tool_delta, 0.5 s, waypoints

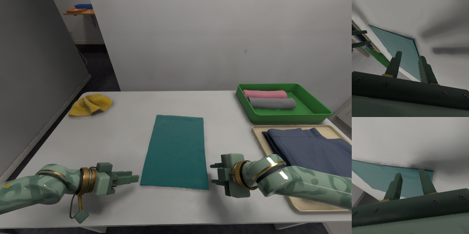R 136 479 199, -34 86 37, 0 40 -92, 37. L -151 475 188, 69 64 33, -70 50 50, 37. Base. Head 0 45. Camera 523, 0 71 71, 100 0 0

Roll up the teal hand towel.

R508496485485494530499 L496502485507510486499 B500500500 E500500
